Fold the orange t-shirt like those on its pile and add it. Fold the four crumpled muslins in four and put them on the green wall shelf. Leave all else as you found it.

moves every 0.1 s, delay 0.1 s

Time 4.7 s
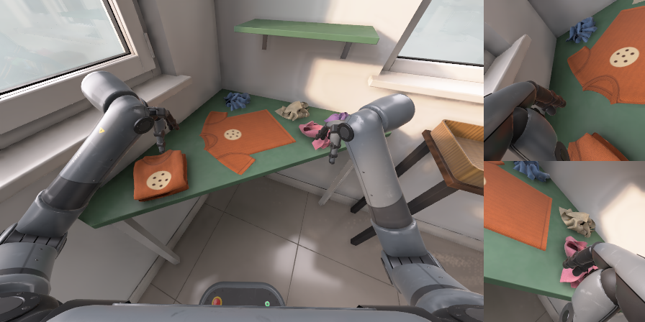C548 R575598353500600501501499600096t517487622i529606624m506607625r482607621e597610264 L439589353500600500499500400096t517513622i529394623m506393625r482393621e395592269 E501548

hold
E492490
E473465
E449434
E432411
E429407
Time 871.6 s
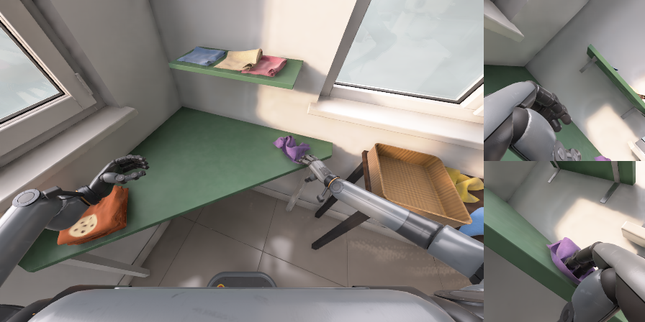C551 R578660366478581555470441575086t516495624i528598625m506598624r483598621e622588250 L420607327595509530530500405034t517479624i526428625m506428624r485428621e391589202 E500550

R497501495
R498501495
R498501494
R497501494
R497501495
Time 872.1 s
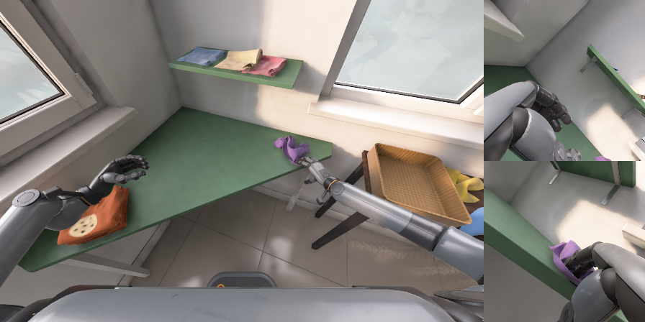C551 R577660363478581555470441575086t516495624i528598625m506598624r483598621e623586249 L420607327595509530530500405034t517479624i526428625m506428624r485428621e391589202 E500550

R497501495
R497501495
R498501495i500497500
R498501494
R497501494
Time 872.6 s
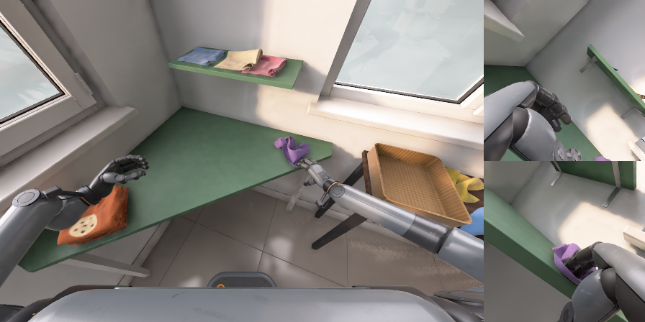C551 R576660361478581555470441575086t516495624i528597625m506598624r483598621e624585249 L420607327595509530530500405034t517479624i526428625m506428624r485428621e391589202 E500550

R497501495
R498501495
R497501495
R497501495i500498500
R497501495
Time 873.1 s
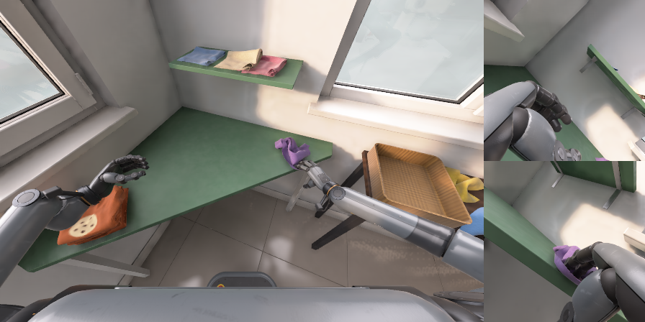C551 R574660358478581555470441575085t516495624i528597625m506598624r483598621e624584248 L420607327595509530530500405034t517479624i526428625m506428624r485428621e391589202 E500550

R499501496m500499501
Ri500499501
hold
Rm500498500
hold
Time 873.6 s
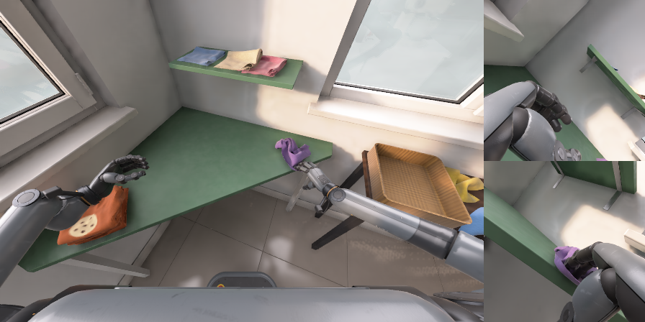C551 R574660356478581555470441575086t516495624i528597625m506598625r483598621e625583247 L420607327595509530530500405034t517479624i526428625m506428624r485428621e391589202 E500550

Rt500499500i500499500m500499500r500501500
R499499502500500500500t500504500i499494500m500495500r500495500
R499497503502499501500t500510500i499489500m500490500r501490500
R499495504504499502500i499489500m500489500r501490499
R499494504504499502500t500508499i499489500m500488500r501489499e495513490
R500494505504499502500t500508499i499489500m500488500r501489500e495512493
R500496504504498501500t500509500i499489500m500488500r501488500e496509496
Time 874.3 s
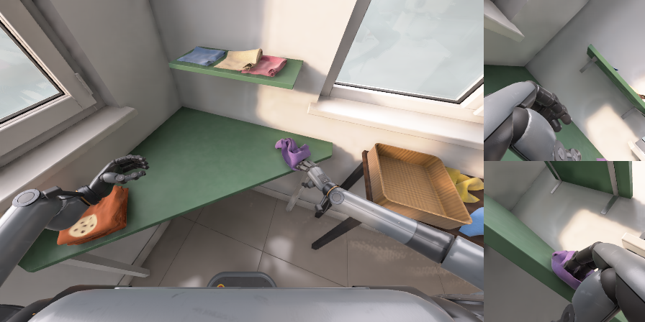C551 R573658358475577558470437571061t517506624i527583625m506584625r484585621e623588244 L420607327595509530530500405034t517479624i526428625m506428624r485428621e391589202 E500550

R500497504504498501500t500510500i499489500m500488500r501488500
R500497504504499502500t500510500i499494500m500494500r500495500
R499497504504498502500t500510500i500495500m500496500r500495500
R499498503504498502500t500502499i500496499m500497499r501493500
R500498503504498502500t501510498i499490498m500493498r501490500
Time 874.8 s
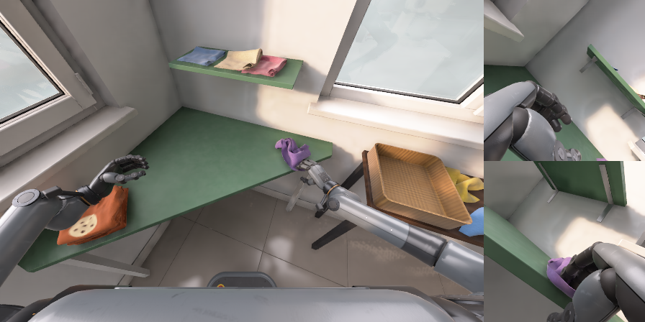C551 R572656360470572562469431565034t517521624i526571625m506571625r485572621e622589246 L420607327595509530530500405034t517479624i526428625m506428624r485428621e391589202 E500550

R500499503503498501500t501500500i500499500m500499500r500501500
R500498504503498501500t501507499i500498500m500499500r500504500
R500498503503498502500t500499501i500505501m500503501
R500499502502498502500
R500499503502498501500
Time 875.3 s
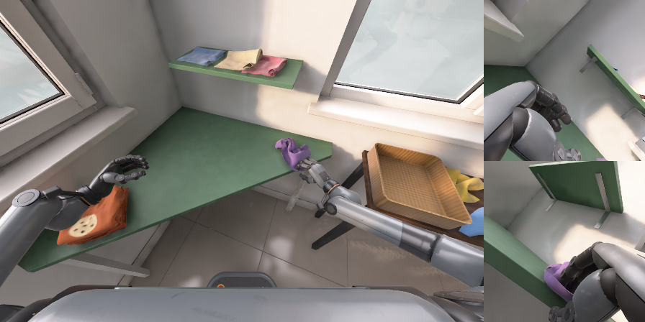C551 R572655362465567565469426560027t518525623i525568625m506569624r485570621e622588249 L420607327595509530530500405034t517479624i526428625m506428624r485428621e391589202 E500550

R500499503503497501500
R500499502503497501500
R500500502502498501500
R500499503502498501500
R499500502501498501500
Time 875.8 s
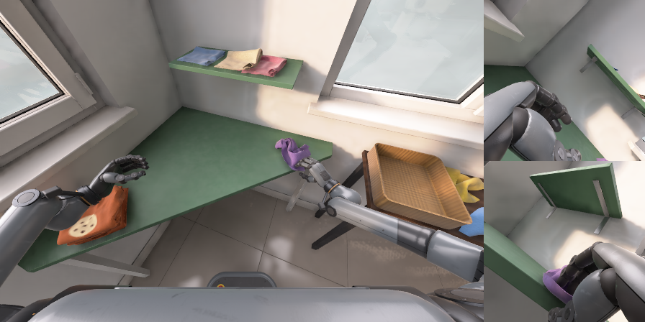C551 R572654363461564566467423555030t517524624i526570625m506570625r485571621e621588252 L420607327595509530530500405034t517479624i526428625m506428624r485428621e391589202 E500550

R500499502501498502500
R500500502501498501500
hold
hold
Rt500502500i500499500m500499500r500499500
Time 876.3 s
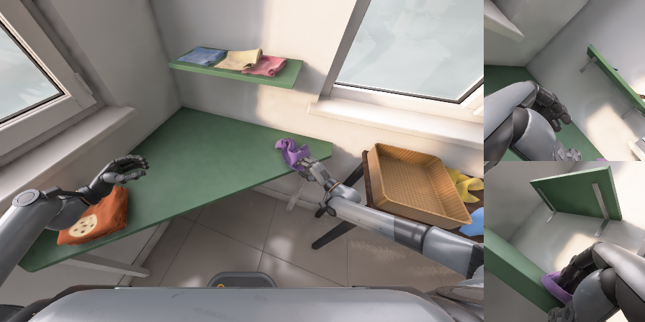C551 R572654364458563566467422553030t517524624i526570625m506570625r485571621e620588254 L420607327595509530530500405034t517479624i526428625m506428624r485428621e391589202 E500550

R500499500t500506500i499495500m500495500r500495500
R500498501500499500500
R500498501500498500500t500505500i499494500m500495500r500495500
Rt500504500i499494500m500495500r500495500
R500499500500499500500t499504500i499494500m500495500r500495500
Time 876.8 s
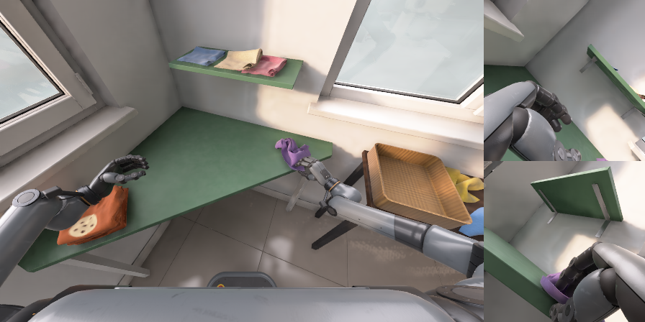C551 R571653364457563565466422552016t517530624i525563625m506564625r486564621e621587255 L420607327595509530530500405034t517479624i526428625m506428624r485428621e391589202 E500550

R500498500t499504500i499494500m500495500r500495500
R500498500500499499500t500504500i499494500m500494500r500495500
Rt500505500i499494500m500495500r500495500
R501499500499498500500t500505500i499493500m500494500r500495500
Rt500505500i499493499m500494500r500495500
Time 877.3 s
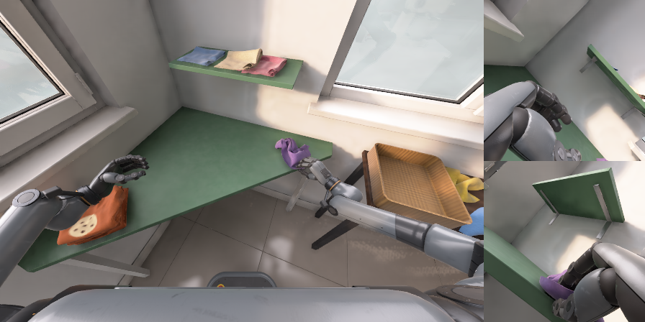C551 R571653364456563564464423552001t517537624i524554625m506555625r487557621e621586255 L420607327595509530530500405034t517479624i526428625m506428624r485428621e391589202 E500550

R501499499t500505500i499494499m500494500r500495500
R500500499500500499500t500507499m500494499r500494500
R500499500t501509497i499494498m500496498r501494500
Rt502521492i499488495m500493496
Rt504531487i499482492m500490494
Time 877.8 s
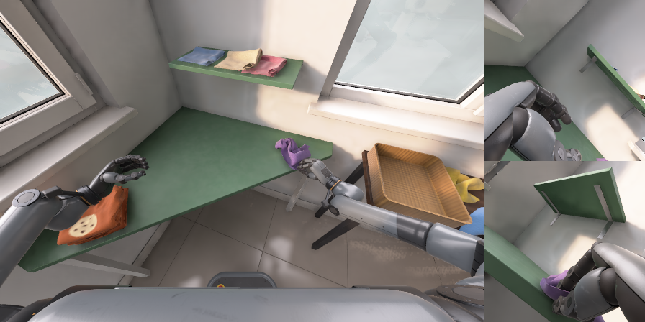C551 R572652364456564563463423552000t516537624i524550625m506552626r487548621e621586255 L420607327595509530530500405034t517479624i526428625m506428624r485428621e391589202 E500550

Rt504533485i498481491m500489494
R500499500
hold
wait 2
R500499500
R499494501499500500500
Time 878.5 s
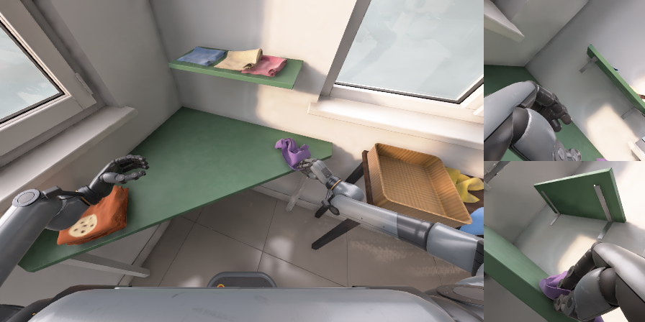C551 R572652364456564563463423552000t516539624i524550625m506552625r487548621e621586255 L420607327595509530530500405034t517479624i526428625m506428624r485428621e391589202 E500550

R497488503498500499500
R496480505498500499500
R494473506498500499500
R492468505497499499500
R491464504497499498500
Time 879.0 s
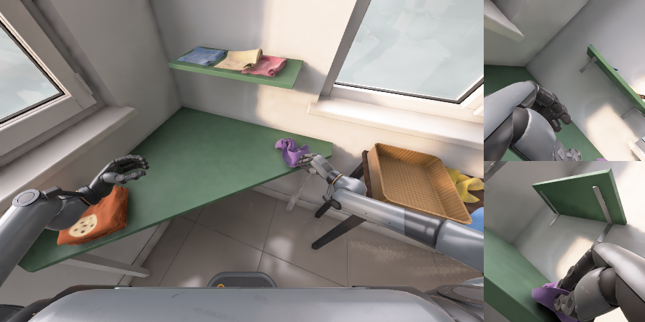C551 R569642366457566561462425555000t516539624i524550625m506552625r487548621e624580254 L420607327595509530530500405034t517479624i526428625m506428624r485428621e391589202 E500550

R490462502498499498500
R490463500498498499500e507480496
R489462499498497499500e507477497
R488462498498497499500e506479497
R488463497499497499500
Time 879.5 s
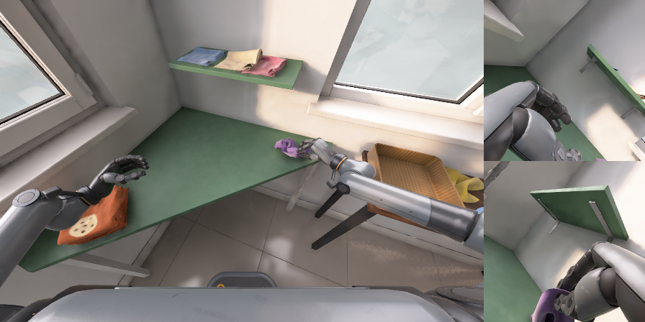C551 R564622367457570557458429556000t516539624i524550625m506552625r487548621e628569251 L420607327595509530530500405034t517479624i526428625m506428624r485428621e391589202 E500550

R488462496499496499500
R487463495499496500500
R486464496499496500500
R485466496499495499500
R484466496499495499500
